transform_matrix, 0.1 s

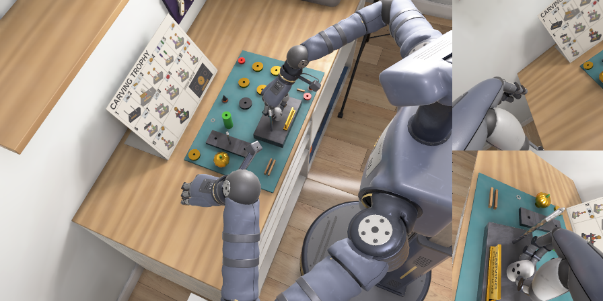R 462 -208 876, 1 -5 -100, 48 87 -4, 20, tips 15 30 124, 24 65 125, 5 64 125, -10 42 56, -22 42 51. L 446 240 1162, 0 0 -100, -100 0 0, 96, tips 15 12 123, 21 -106 124, 4 -106 125, -13 -107 122, -28 -104 102. Base. Camera 151 502 2114, 30 -36 -88, -90 -41 -13
right matrix: -0.875 0.483 0.007 0.462 0.482 0.874 -0.052 -0.208 -0.031 -0.042 -0.999 0.876; gripper: 0.020; thumb: 0.015 0.030 0.124; index: 0.024 0.065 0.125; middle: 0.005 0.064 0.125; ring: -0.010 0.042 0.056; little: -0.022 0.042 0.051
left matrix: 0.000 -1.000 0.001 0.446 -1.000 0.000 0.000 0.240 0.000 -0.001 -1.000 1.162; gripper: 0.096; thumb: 0.015 0.012 0.123; index: 0.021 -0.106 0.124; middle: 0.004 -0.106 0.125; ring: -0.013 -0.107 0.122; little: -0.028 -0.104 0.102
base: 0.000 0.000 0.000

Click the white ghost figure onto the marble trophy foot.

right matrix: -0.876 0.483 0.002 0.461 0.482 0.874 -0.053 -0.209 -0.027 -0.045 -0.999 0.879; gripper: 0.005; thumb: 0.017 0.048 0.118; index: 0.023 0.056 0.122; middle: 0.005 0.055 0.121; ring: -0.011 0.043 0.056
left matrix: 0.000 -1.000 0.000 0.447 -1.000 0.000 0.000 0.240 0.000 0.000 -1.000 1.162
